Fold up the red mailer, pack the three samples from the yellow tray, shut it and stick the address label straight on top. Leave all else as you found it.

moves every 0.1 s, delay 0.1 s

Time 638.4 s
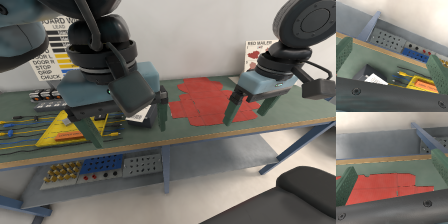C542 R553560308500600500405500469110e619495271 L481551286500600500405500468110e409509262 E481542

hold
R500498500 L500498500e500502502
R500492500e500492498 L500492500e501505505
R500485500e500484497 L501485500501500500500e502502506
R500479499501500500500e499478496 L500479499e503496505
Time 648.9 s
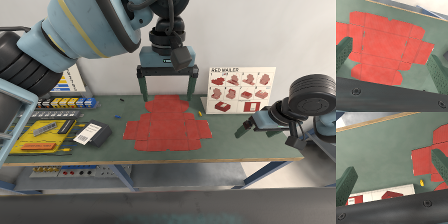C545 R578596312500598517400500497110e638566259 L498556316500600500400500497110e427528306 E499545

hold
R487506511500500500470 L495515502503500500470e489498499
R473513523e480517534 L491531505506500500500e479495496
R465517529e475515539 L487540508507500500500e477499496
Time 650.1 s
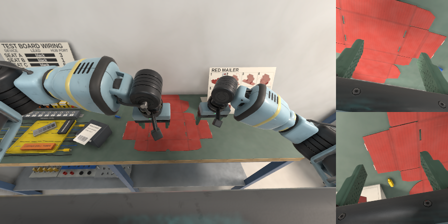C545 R543613343500599517400500497080e609577291 L485597323499596528400500497080e410539304 E499545

R464517532 L486541508509500500500
R464518531 L486542507509500500500
R465518530 L487541506508500500500
R469516528 L490535505507500500500
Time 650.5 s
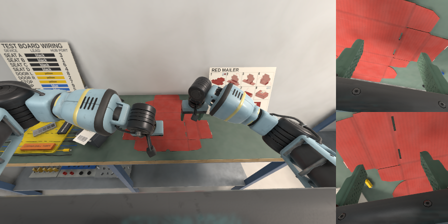C545 R527621356500599516400500497080e591580300 L479616326499591540400500497080e405550303 E499545

R475513522 L491527505506500500500
R486507512 L495515503
R496502504 L499505500501500500500
hold
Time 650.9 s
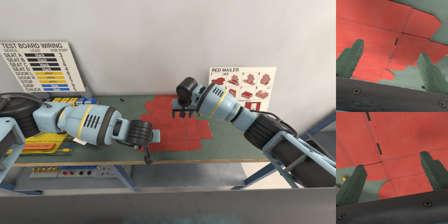C545 R519625363500599517400500497080e577579304 L476625327499589546400500497080e403557301 E499545

R501501500
hold
hold
R499500500
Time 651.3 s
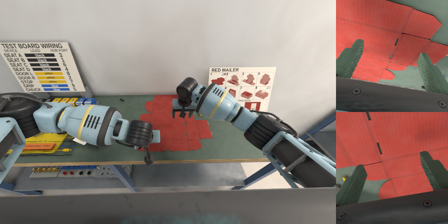C545 R519625364499599517400500497080e577580304 L476625327499589547400500497080e403557301 E499545

hold
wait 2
R497518505500501500524 L502505490503500500460
R495537511 L504510480505501500460
R494548513500501500500 L506514473506501500460
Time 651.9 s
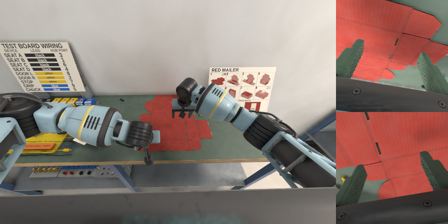C545 R518628365499598517400500497085e576581304 L476626326499588548400500497073e403558302 E499545

R494545513501502500500 L506514472507501500460
R497534508 L507515470507501500460
R499518503e493502499 L507514471506501500470
R500511500 L506511476505500500500
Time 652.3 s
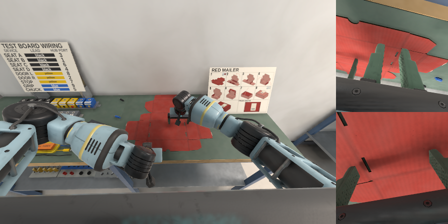C545 R516646369500599517400500500104e567586302 L479632313499583556400500499016e409566302 E499545

R500510500 L504509481504500500500
R500511500 L502506490
L501503498
L500501502500500501500
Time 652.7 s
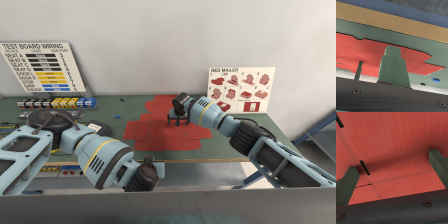C545 R516648371500598518400500500104e566586303 L481637306500579561400501499000e414572303 E499545

hold
hold
hold
hold
L499499503
